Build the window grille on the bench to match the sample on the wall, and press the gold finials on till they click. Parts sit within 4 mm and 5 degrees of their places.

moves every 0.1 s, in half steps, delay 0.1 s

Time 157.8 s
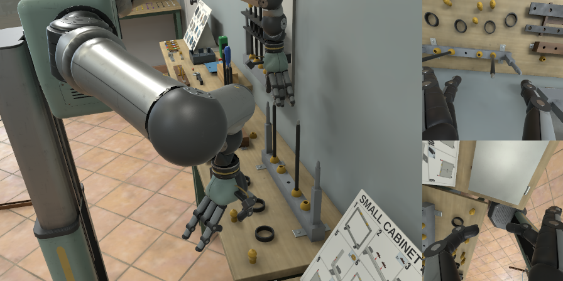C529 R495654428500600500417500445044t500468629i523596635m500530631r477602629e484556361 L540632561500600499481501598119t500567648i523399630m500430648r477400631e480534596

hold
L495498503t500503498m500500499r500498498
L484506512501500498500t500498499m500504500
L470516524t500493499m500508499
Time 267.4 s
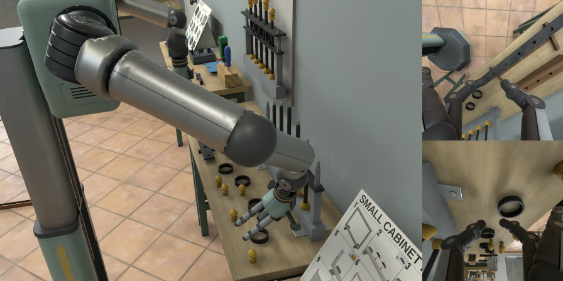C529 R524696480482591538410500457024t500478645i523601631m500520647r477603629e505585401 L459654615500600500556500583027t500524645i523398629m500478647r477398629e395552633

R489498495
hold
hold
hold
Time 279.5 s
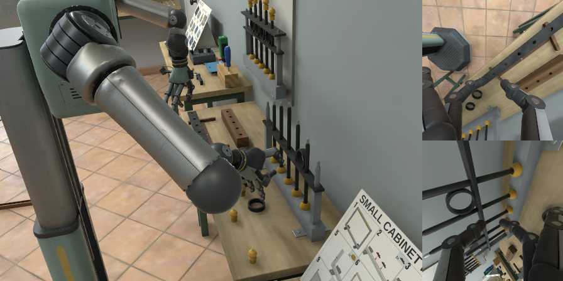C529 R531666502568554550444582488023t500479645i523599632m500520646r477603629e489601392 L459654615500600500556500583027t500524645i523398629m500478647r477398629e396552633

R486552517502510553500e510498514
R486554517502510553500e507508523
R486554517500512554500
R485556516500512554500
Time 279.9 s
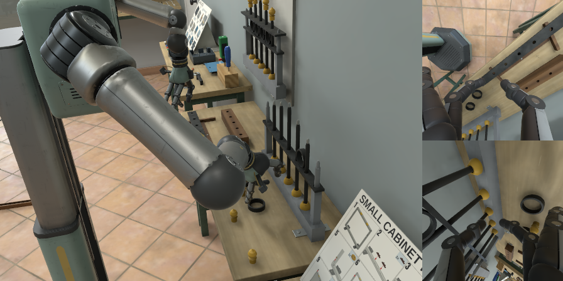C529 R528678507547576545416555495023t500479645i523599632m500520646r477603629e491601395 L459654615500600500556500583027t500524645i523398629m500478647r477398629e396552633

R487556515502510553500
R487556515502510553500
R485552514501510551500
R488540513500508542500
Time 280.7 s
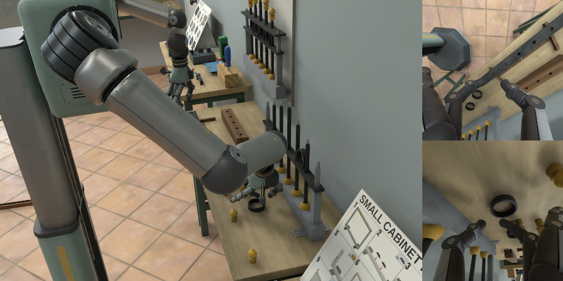C529 R523696512503591542400500508023t500479645i523599632m500520646r477603629e493608415 L459655615500600500556500583027t500524645i523398629m500478647r477398629e395552633

hold
R499500497t500503499i500503497m500499500
R499510496t500506499m500496500
R500522494500498500500t500506500
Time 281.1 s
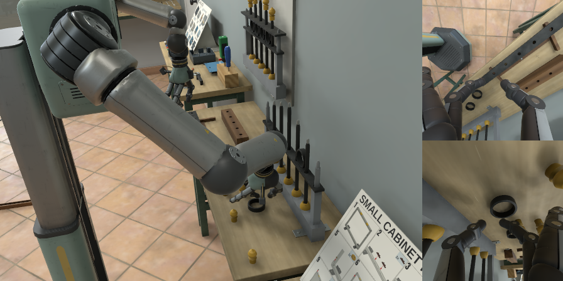C529 R523697512503591542400500508022t500480645i523599632m500519646r477603629e493608415 L459654615500600500556500583027t500524645i523398629m500478647r477398629e395552633

R500528494m500496500
R497528495t500504500m500496500
R497520497t500505500m500496500
R499512497t500505500m500496500
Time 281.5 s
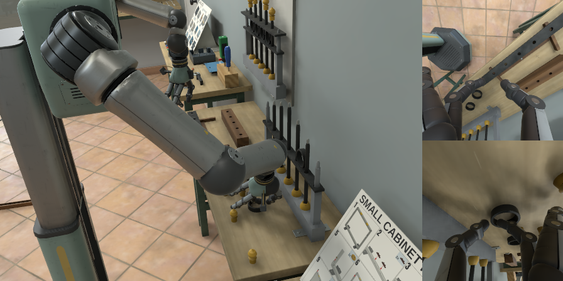C529 R523703511502591542400500507012t500485645i523598633m500515646r477603629e492609416 L459654615500600500556500583027t500524645i523398629m500478647r477398629e395552633

Rt500505500m500495500
Rt500503500
Rt500499500m500495500
Rm500495500
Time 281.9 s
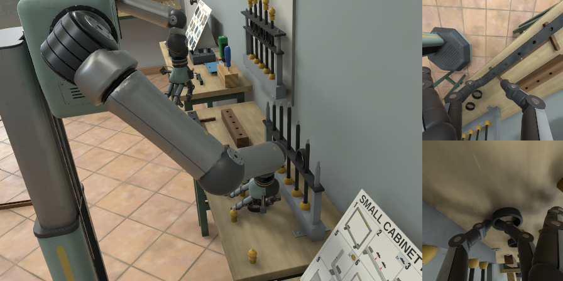C529 R523704511503591542400500507003t500489645i523598633m500510647r477603629e492610417 L459654615500600500556500583027t500524645i523398629m500478647r477398629e395552633

Rt500501500m500499500
Rt500513494i500503498m500483491r500497502
Rt500524487i500499500m500469479r500494505
Rt500531481i500496503m500460468r500494505
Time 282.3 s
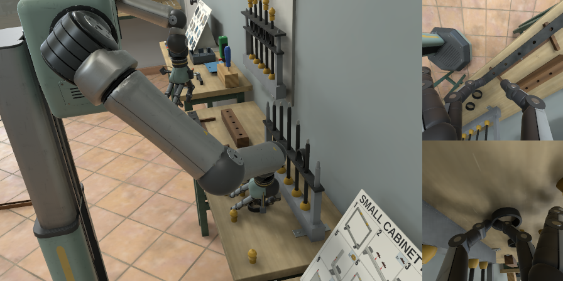C529 R523704511503591542400500507000t500490645i523599632m500507646r477601630e492610417 L459654615500600500556500583027t500524645i523398629m500478647r477398629e395552633

Rt500529482i500494505r500494505
R499496497i500494505r500494505
R499486497t500527483i500493505r500493505
R499474497r500493504
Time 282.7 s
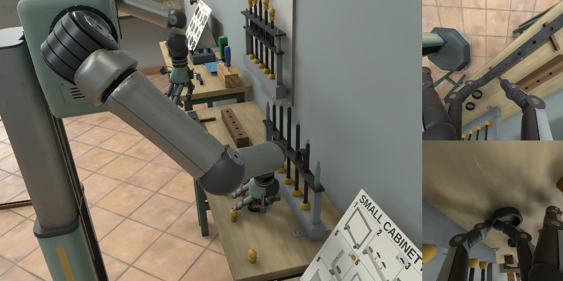C529 R523703511503591542400500507000t500492644i523593637m500507645r477594636e492610417 L459654615500600500556500583027t500524645i523398629m500478647r477398629e395552633

R498456499r500493504
R498446499i500496503r500493504
R498460499i500495503r500493504
Ri500496502r500493504
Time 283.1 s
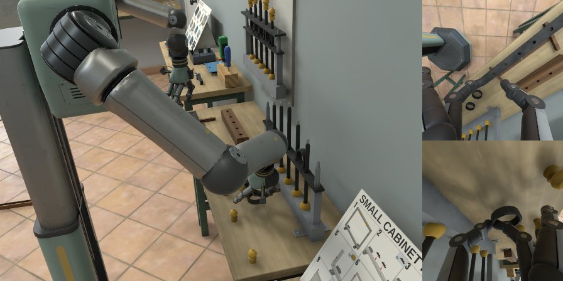C529 R523694511503591542400500507000t500492644i523588640m500507645r477586641e494608414 L459654615500600500556500583027t500524645i523398629m500478647r477398629e395552633

Ri500500499r500494503
Ri500499500
Ri500507495r500508495
Ri500517488r500518489
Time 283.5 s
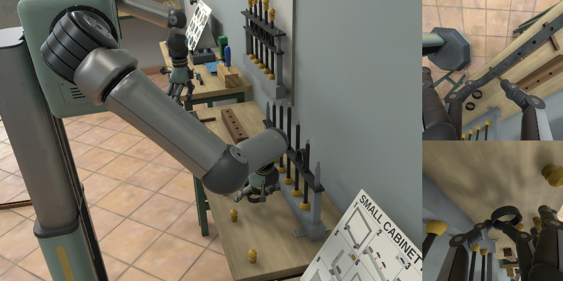C529 R523694511503591542400500507000t500492644i523585642m500507645r477579645e494607414 L459654615500600500556500583027t500524645i523398629m500478647r477398629e395552633

hold
Ri500513490r500516488
Rr500510492
hold
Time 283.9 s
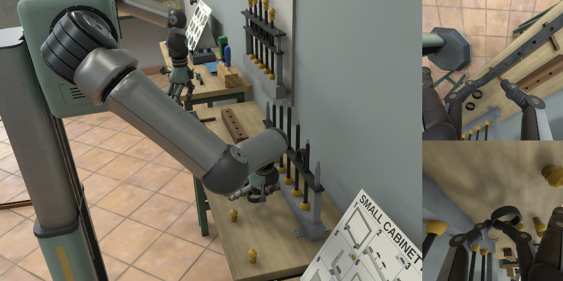C529 R523694511503591542400500507000t500492644i523602630m500507645r477599632e494607414 L459654615500600500556500583027t500524645i523398629m500478647r477398629e395552633

hold
hold
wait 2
R503482499502498486500
R506466500503496470500
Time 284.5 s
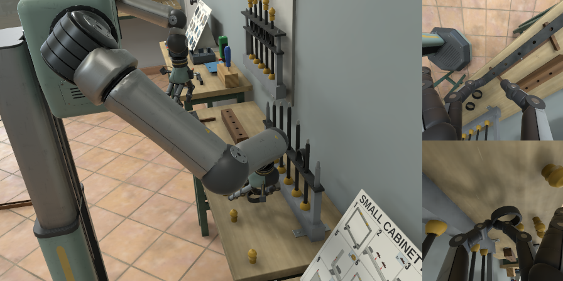C529 R524693511506590543400504506000t500492644i523604628m500507645r477604628e494607412 L459654615500600500556500583027t500524645i523398629m500478647r477398629e395552633

R508454500503494457500
R508446502503494449500
R510444503504494447500
R510444503504492445500
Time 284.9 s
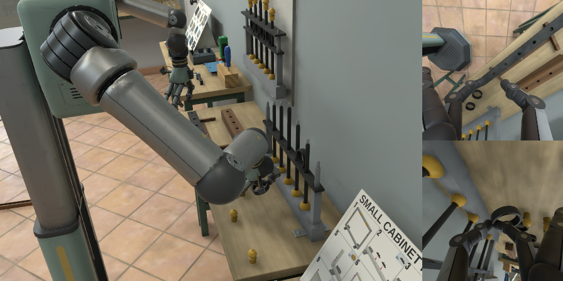C529 R526683512532583545406534502000t500492644i523604628m500507645r477604628e492606405 L459654615500600500556500583027t500524645i523398629m500478647r477398629e395552633

R512444502504492445500
R513446500504494447500
R513446500504494447500e499502502
R513444500504494445500e491516514
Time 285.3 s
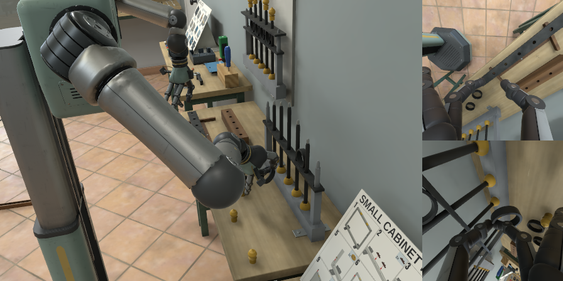C529 R530671514558564550427568499000t500492644i523604628m500507645r477604628e491604399 L459654615500600500556500583027t500524645i523398629m500478647r477398629e396552633

R512446502505494443500
R514446502505494443500
R516446501503494442500
R515446500503492442500
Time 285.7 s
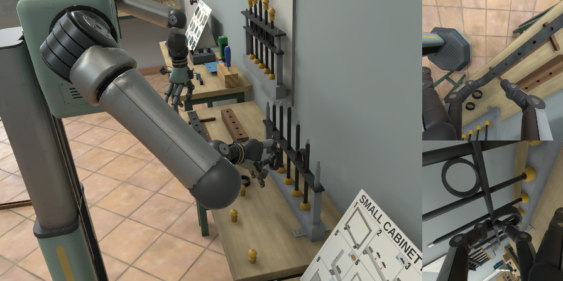C529 R533659514575534556459591499000t500492644i523604628m500507645r477604628e490607403 L459654615500600500556500583027t500524645i523398629m500478647r477398629e396552633

R510454501503494455500
R506468500504496468500
R503484499503498482500
hold
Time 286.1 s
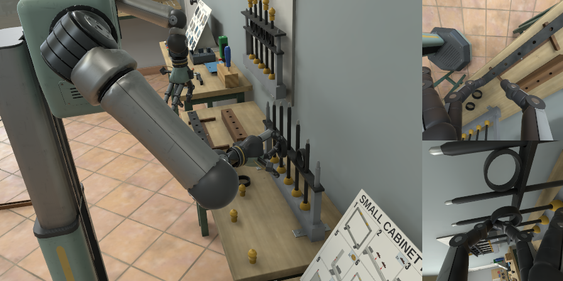C529 R536650515580510560488599500000t500492644i523604628m500507645r477604628e488610406 L459654615500600500556500583027t500524645i523398629m500478647r477398629e396552633

R498496499
hold
R501498498
R511500499
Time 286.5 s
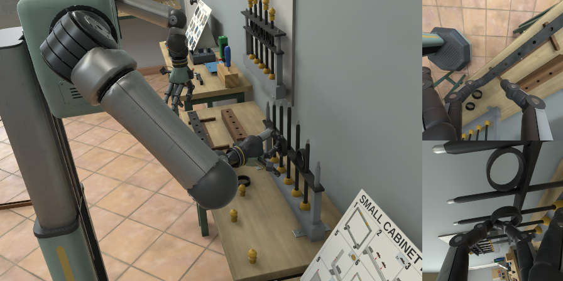C529 R536650515580509560489599500000t500492644i523604628m500507645r477604628e488610407 L459654615500600500556500583027t500524645i523398629m500478647r477398629e396552633

R520500502
R524500503
R524500503e514490509
R522498503
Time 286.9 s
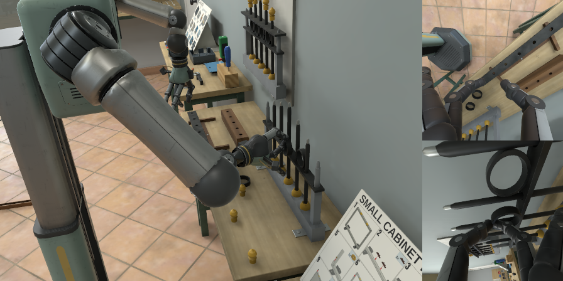C529 R541650516580508560489599501000t500492644i523604628m500507645r477604628e489610408 L459654615500600500556500583027t500524645i523398629m500478647r477398629e396552633

R518498501
R513498500
R506500500
R503502499
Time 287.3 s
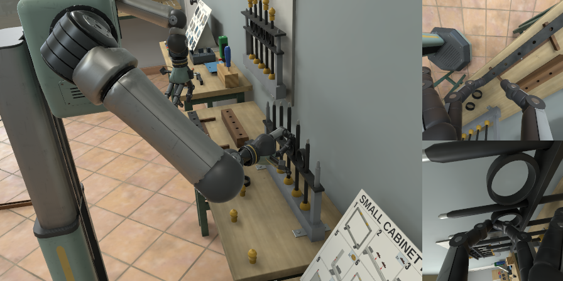C529 R545650517580509560489599501000t500492644i523604628m500507645r477604628e491608409 L459654615500600500556500583027t500524645i523398629m500478647r477398629e396552633

R499504497
R497504497
hold
hold
Rt500516492m500476486
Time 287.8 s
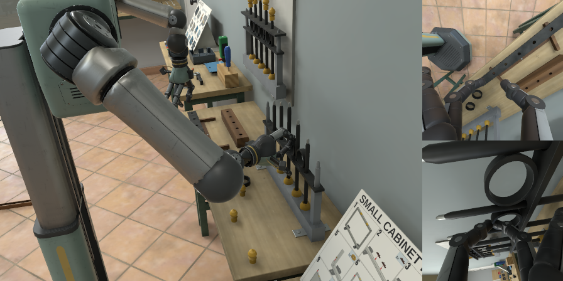C529 R545651517580508560489599501000t500492644i523604628m500507645r477604628e491609409 L459654615500600500556500583027t500524645i523398629m500478647r477398629e396552633

Rt500502499m500497499
Rt500499500m500501500
hold
Rt500500499
Rt500500499m500500499
Rt500497499m500504499
Rt500491500m500510500
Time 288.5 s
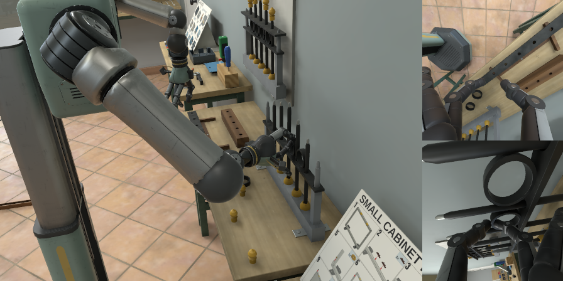C529 R545651517580509560489599501002t500489644i523604628m500508646r477604628e491609409 L459654615500600500556500583027t500524645i523398629m500478647r477398629e396552633

Rt500488500i500499501m500511501r500499501
Rt500490501
Rt500495501m500504501
R498498499t500499501
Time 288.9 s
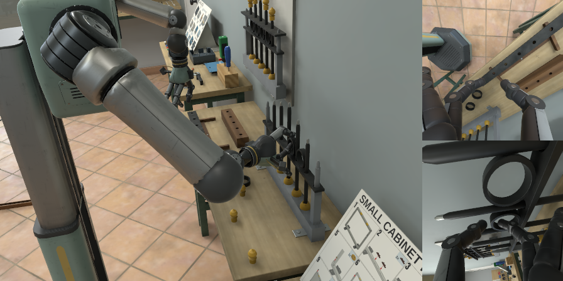C529 R545652517580509560489599500021t500479644i523603629m500518646r477603629e491609409 L459654615500600500556500583027t500524645i523398629m500478647r477398629e396552633

hold
hold
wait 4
R493498496
R483498495
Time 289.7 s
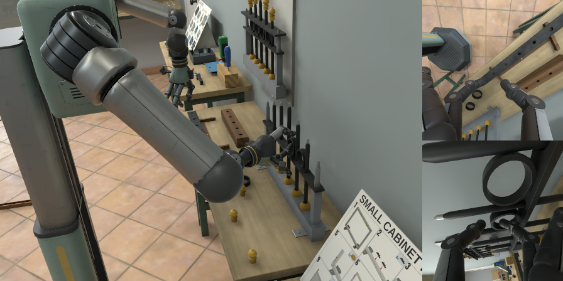C529 R545652517580509560489599500024t500478645i523603629m500520646r477603629e491609410 L459654615500600500556500583027t500524645i523398629m500478647r477398629e396552633

R473498494
R465498491
R461498490501500498500
R457498489
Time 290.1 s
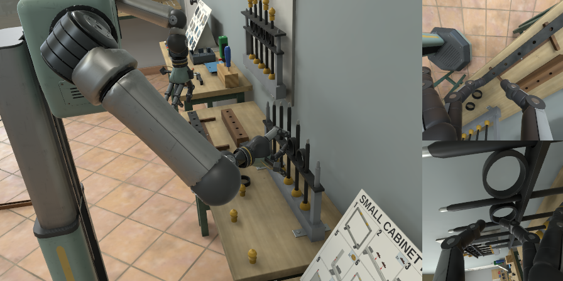C529 R540652516580509560489599500024t500478645i523603629m500520646r477603629e489610408 L459654615500600500556500583027t500524645i523398629m500478647r477398629e396552633

R463498491
R473498494e496504501
R483500495
hold
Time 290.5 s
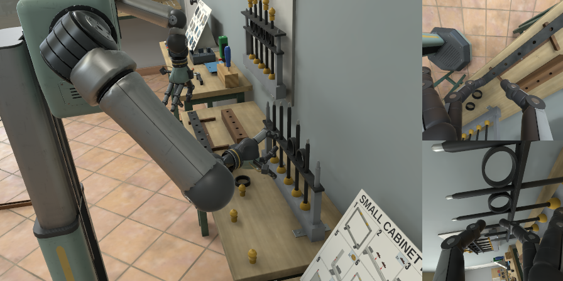C529 R532652515580508560489599500024t500478645i523603629m500520646r477603629e487612407 L459654615500600500556500583027t500524645i523398629m500478647r477398629e396552633

hold
hold
hold
Re516490509
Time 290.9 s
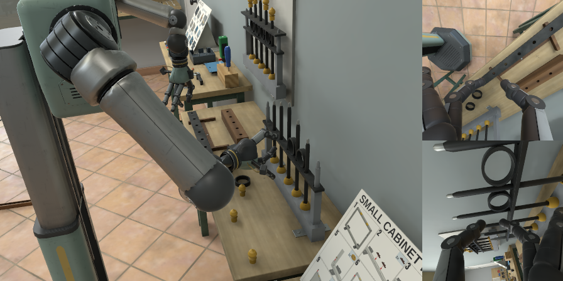C529 R531652514580508560489599501024t500478645i523603629m500520646r477603629e486612407 L459654615500600500556500583027t500524645i523398629m500478647r477398629e396552633

R498498499e526484517
R497500501501500503500e523486520
R491512508504508514500e506502523
R487524515509516526500e489520530
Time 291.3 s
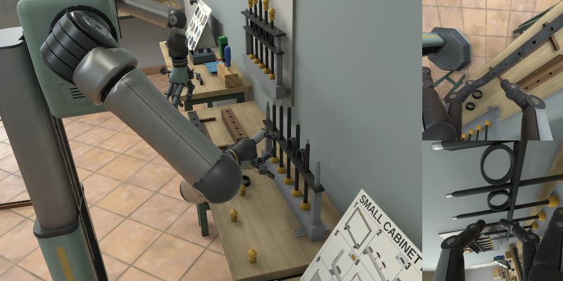C529 R531652515580509559487599501024t500478645i523603629m500520646r477603629e490610410 L459654615500600500556500583027t500524645i523398629m500478647r477398629e396552633

R480536525512520535500e477532539
R476542530514524542500e474534544
R475546534517528547500e471532547
R477546533516528549500
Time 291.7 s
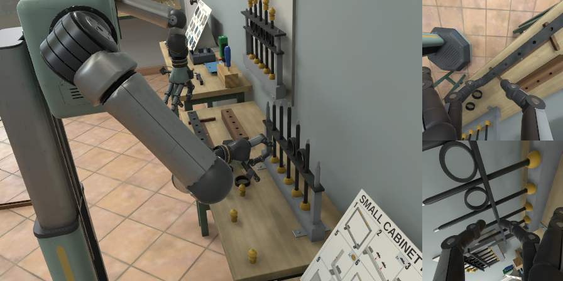C529 R527661521583528547461591515024t500478645i523603629m500520646r477603629e486615418 L459654615500600500556500583027t500524645i523398629m500478647r477398629e395552633

R478546531515528546500
R476546530515528546500
R478544531517526547500
R478544531517526547500
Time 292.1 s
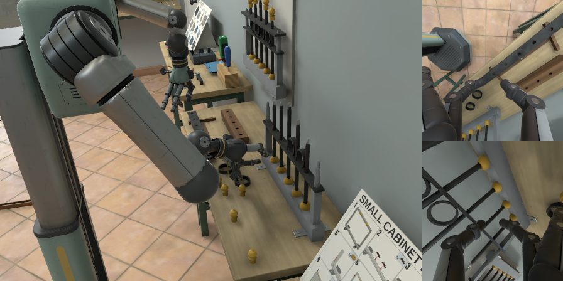C529 R522672528578552535437570535024t500478645i523603629m500520646r477603629e479622427 L459654615500600500556500583027t500524645i523398629m500478647r477398629e396552633

R478546531515526546500
R477546533516526549500
R480546531517526547500
R480544530517526547500
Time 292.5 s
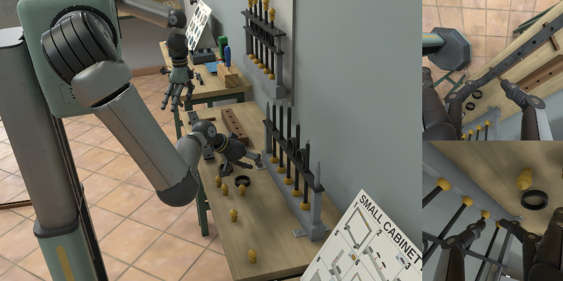C529 R517683535561574528427539556024t500478645i523603629m500520646r477603629e468628433 L459654615500600500556500583027t500524645i523398629m500478647r477398629e396552633

R478546531517526547500
R478546529516524545500
R483534520512520535500
R490522514509514524500
